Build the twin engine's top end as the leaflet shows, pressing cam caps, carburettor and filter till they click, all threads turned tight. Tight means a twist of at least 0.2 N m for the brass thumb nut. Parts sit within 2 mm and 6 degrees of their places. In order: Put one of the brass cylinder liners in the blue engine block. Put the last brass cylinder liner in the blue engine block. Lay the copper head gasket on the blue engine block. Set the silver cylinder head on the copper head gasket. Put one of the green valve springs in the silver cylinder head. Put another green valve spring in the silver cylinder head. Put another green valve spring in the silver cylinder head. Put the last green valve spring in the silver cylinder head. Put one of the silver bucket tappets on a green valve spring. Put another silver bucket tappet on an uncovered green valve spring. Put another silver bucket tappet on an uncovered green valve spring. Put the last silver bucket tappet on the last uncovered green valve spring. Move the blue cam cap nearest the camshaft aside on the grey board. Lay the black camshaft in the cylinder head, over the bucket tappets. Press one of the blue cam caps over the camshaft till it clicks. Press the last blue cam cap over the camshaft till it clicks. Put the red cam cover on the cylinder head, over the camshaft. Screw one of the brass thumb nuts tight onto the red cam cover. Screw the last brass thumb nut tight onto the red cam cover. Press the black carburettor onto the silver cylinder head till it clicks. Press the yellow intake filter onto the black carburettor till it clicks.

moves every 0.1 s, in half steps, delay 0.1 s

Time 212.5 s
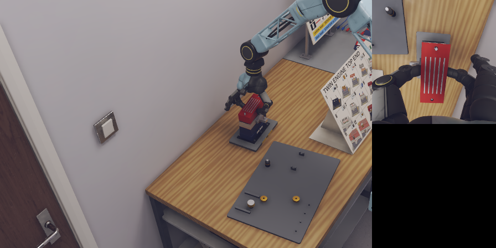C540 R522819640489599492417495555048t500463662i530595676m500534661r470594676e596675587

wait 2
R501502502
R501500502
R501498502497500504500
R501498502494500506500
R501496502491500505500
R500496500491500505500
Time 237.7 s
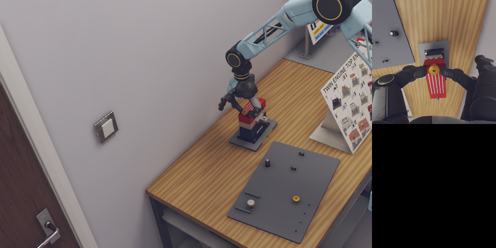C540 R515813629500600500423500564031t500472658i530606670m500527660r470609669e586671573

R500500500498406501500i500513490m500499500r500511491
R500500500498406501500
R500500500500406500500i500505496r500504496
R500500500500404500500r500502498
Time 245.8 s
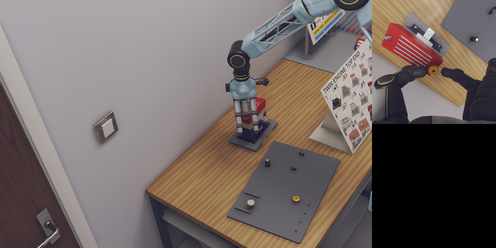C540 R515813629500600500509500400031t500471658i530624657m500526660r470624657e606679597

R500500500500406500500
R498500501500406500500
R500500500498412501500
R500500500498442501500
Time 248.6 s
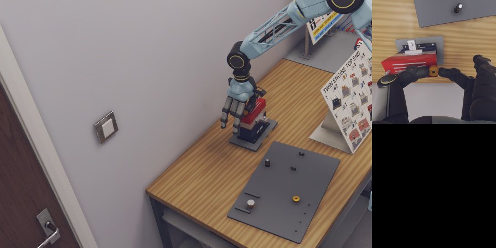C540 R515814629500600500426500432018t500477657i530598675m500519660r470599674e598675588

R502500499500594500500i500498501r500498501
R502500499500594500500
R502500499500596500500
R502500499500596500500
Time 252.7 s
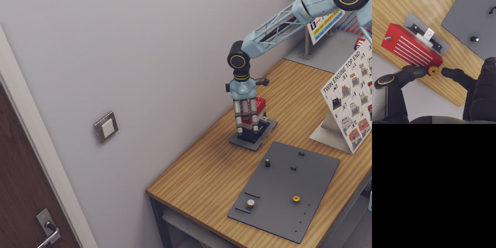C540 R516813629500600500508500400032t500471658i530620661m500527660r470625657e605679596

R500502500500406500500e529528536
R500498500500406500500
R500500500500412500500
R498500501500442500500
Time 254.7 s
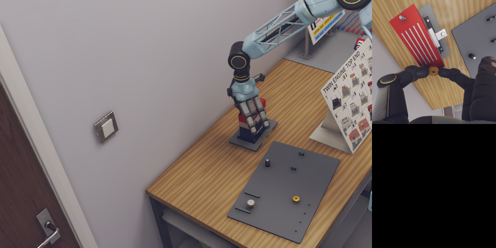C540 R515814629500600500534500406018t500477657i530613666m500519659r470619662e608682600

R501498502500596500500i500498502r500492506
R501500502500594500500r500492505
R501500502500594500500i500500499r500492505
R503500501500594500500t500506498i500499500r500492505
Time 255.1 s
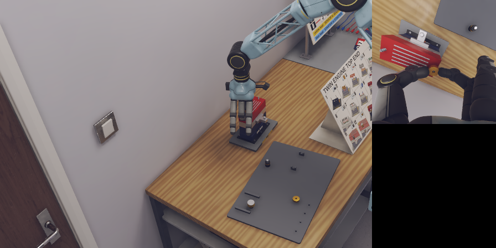C540 R515814629500600500468500405018t500477657i530609670m500519660r470608669e602678593

R503500501500596500500i500496502r500492505
R503500501500596500500i500492504r500493504e477488472
R502500499500596500500
R502500499500594500500i500493504
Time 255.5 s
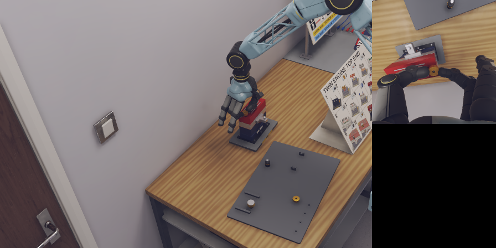C540 R515814629500600500416500445018t500478657i530603673m500519660r470600675e597675587

R502500499500594500500i500494503r500498501
R502500499499594498500
R503500498500596500500
R503500498500596500500
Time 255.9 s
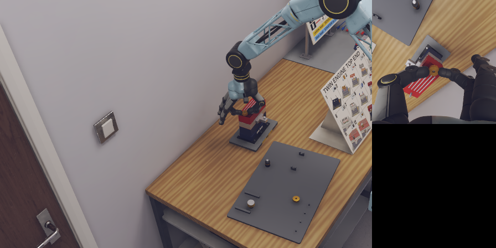C540 R515814629500600500400500509018t500478657i530596676m500519660r470598676e592673581

R503500498500594500500
R502500499500594500500
R502500499502594499500
R502500499502596499500
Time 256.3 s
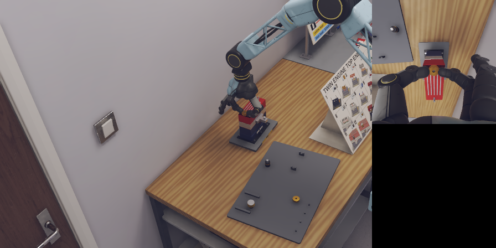C540 R515813629500600500427500569018t500478657i530596676m500519660r470597676e586672574

R502500499500596500500
R502500499500588500500
R502500499500558500500
hold
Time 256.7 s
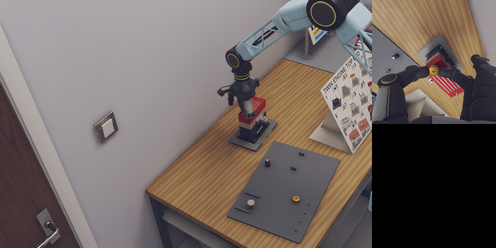C540 R515814629500600500482500598018t500478657i530596676m500519660r470597676e580672567

hold
hold
Rt500503499m500494497
R502498499t500499500m500499500
R502496499m500501500
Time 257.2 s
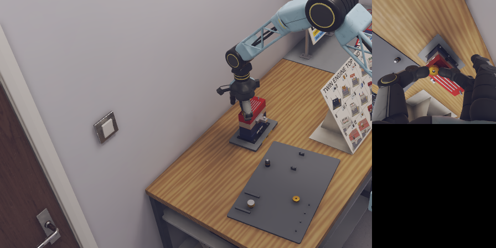C540 R515814629500600500486500599018t500478658i530596676m500519660r470597676e579672566

R500496500500494500500t500499500
R500498500500464500500t500499500
R500498500500428500500t500498500m500500499
R500500500500408500500t500495500i500502499m500505500r500502499
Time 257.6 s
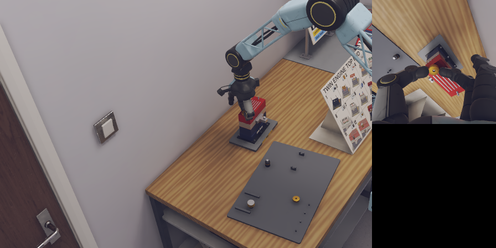C540 R515813629500600500471500596021t500476658i530596676m500521661r470597676e580671567

R500500500500404500500i500515492m500506499r500514492
R499500498500404500500i500517490r500520487
R500498500498404501500i500516490m500502500r500519487
R500498500498406501500i500515489r500513490
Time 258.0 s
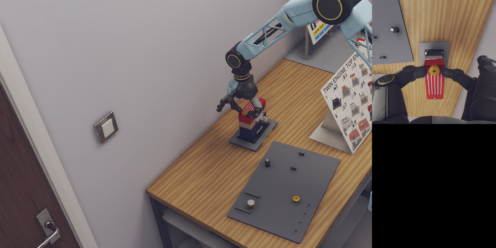C540 R515813629500600500418500557031t500472657i530610668m500527660r470613667e586671573

R501500502500406500500i500512491r500508493
R500502500500406500500i500508493r500505496
R499500498500406500500r500503497
R500500500500406500500i500502498
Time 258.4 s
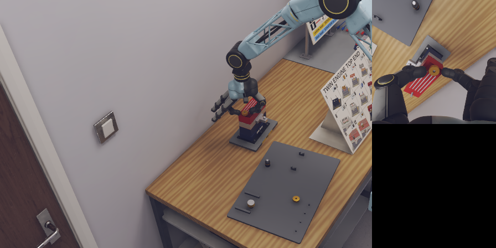C540 R515813629500600500400500494032t500471657i530623658m500527660r470624657e591672579

R500500500500404500500
R500500500499404498500r500503497
R500500500499406498500r500503497e532516541
R500500500500406500500r500503497
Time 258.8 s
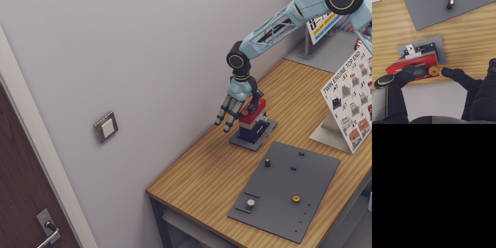C540 R515813629500600500426501433032t500471658i530625657m500527660r470620661e597674586

R501500502498406501500
R500498500498406501500r500503497
R499500498500406500500r500503497
R500500500500406500500r500503497
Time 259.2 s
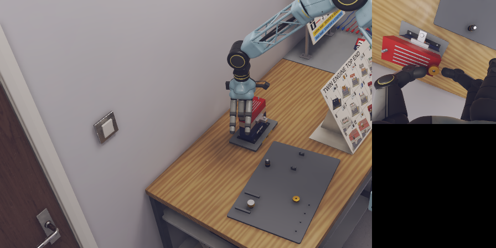C540 R515813629500600500483500401032t500471658i530625657m500527660r470617664e603678594

R500500500500404500500
R500502500500404500500r500506495
R500500500500406500500r500506495
R500500500498406501500
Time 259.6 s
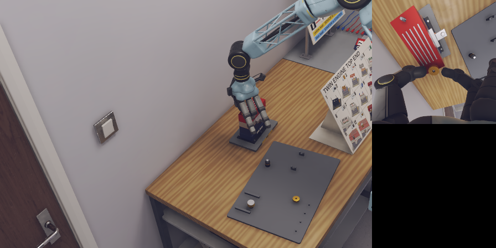C540 R515813629500600501548500412032t500471658i530625657m500527660r470617664e608682600

R500500500498412501500r500505496
R500500500500442500500r500505496
Rr500505496
Rr500504496
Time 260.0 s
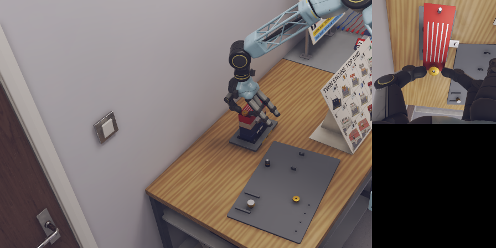C540 R516813629500600500585500447032t500471658i530625657m500527660r470622660e613686605

hold
Rr500503497
R500500500t500503500m500496500r500503497
R500502500t500505500m500495500
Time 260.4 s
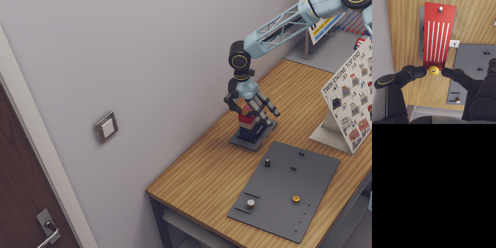C540 R516813629500600500585500447032t500471658i530625657m500527660r470621660e612686605

R500504500m500495500
R500504500t500503500m500495500
Rt500503500m500495500
R500502500m500499500
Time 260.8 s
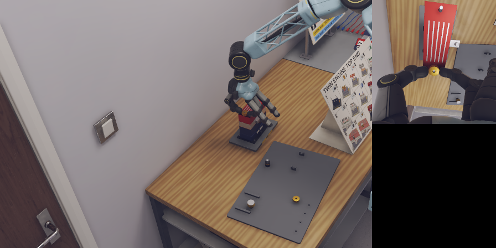C540 R515814629500600500584500446022t500476658i530625657m500521660r470620661e612686605

R500500500500520500500t500499500m500498499
R500502500500554500500t500501499i500496504m500494497r500502498
R500500500500584500500t500504498i500493506m500489495r500498502
R499500498500594500500t500506497i500493506m500488494r500494505
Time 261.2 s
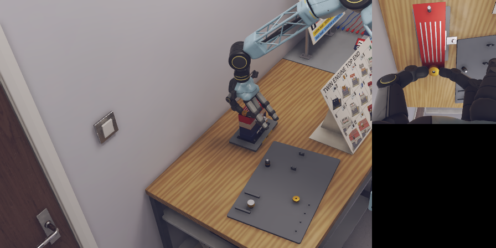C540 R516814629500600500570500428020t500476658i530623658m500520660r470619662e611685604

R498498501500596500500t500507497i500492506m500488495r500493505
R498498501500596500500i500492506r500493505
R500498500500596500500i500492506r500495504e477482472
R500500500500594500500i500492505r500493504
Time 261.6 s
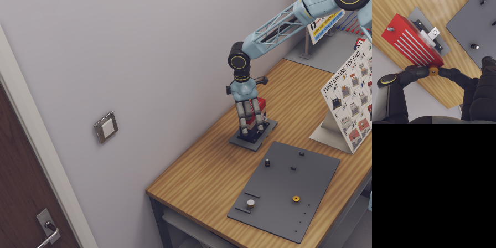C540 R515814629500600500509500400018t500477657i530613666m500519660r470611668e606680598

R501500502500594500500i500492505r500494504
R501498502500594500500i500492505r500495503
R501500502500596500500i500492504r500495503
R502500499500596500500r500497502
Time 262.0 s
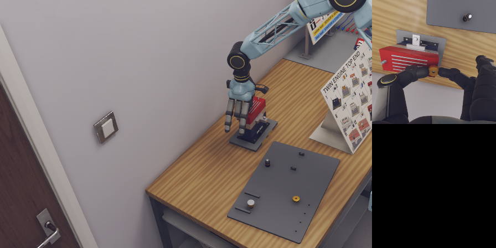C540 R515814629500600500446500416018t500477657i530604672m500519660r470605672e601677591

R502500499499596498500
R503500501499594498500i500495502r500499500
R503500501502594499500r500500499
R502500499502594499500r500500499
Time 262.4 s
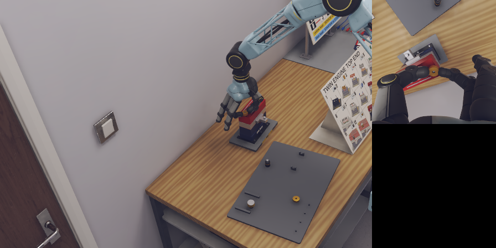C540 R515814629500600500405500468018t500477657i530597675m500519660r470602674e595674585

R502498499500596500500r500497502
R503500501500596500500r500494503
R502500499500594500500
R502500499500594500500r500498501
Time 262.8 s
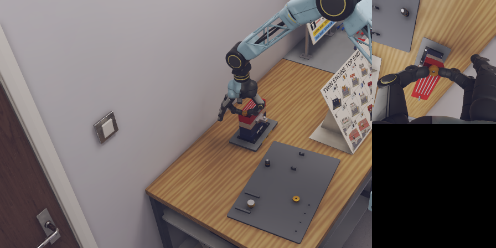C540 R515814629500600500406500534018t500477657i530595676m500519660r470598675e589672578

R504500500500596500500r500498500
R503500498502596499500
R502500499502594499500
R502500499500594500500
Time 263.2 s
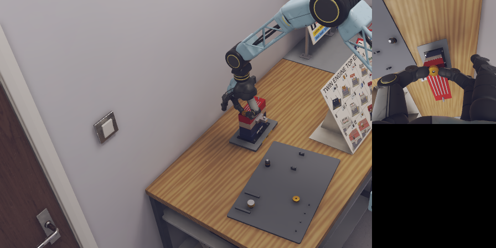C540 R515814629500600500447500585018t500478657i530595676m500519660r470595676e583672571

R502500499500574500500
R502498499500540500500
hold
hold
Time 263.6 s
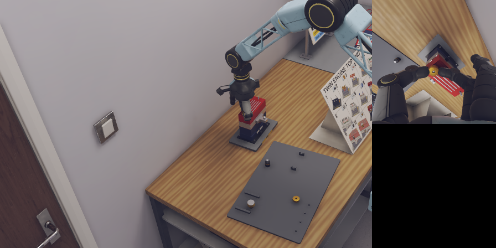C540 R515814629500600500487500599018t500477657i530595676m500519660r470595676e579672566

hold
Rt500503498m500494497
Rt500499500m500499500
Rm500501500
Rt500499500
Rt500499500
Rt500498500i500502499m500501499r500502499
Rt500495500i500504498m500505499r500504498
Rt500495500i500515492m500507499r500516492
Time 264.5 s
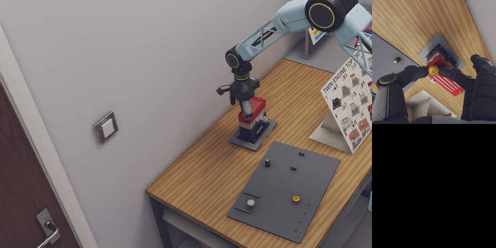C540 R515814629500600500487500599022t500476657i530595676m500521661r470595676e579672566

Rt500497500i500520488m500505500r500520489
Ri500519488m500502500r500516490
R500498500i500515490r500514490
Ri500509493r500510492
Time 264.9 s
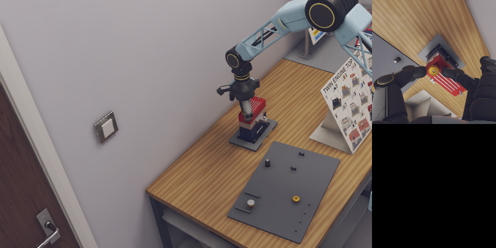C540 R515814629500600500486500599032t500472657i530614665m500527660r470614666e579672566

R500498500500480500500t500500501i500505496
R500498500500444500500i500503498r500502498
R500500500500416500500i500504496r500504497
R500500500500406500500i500502498
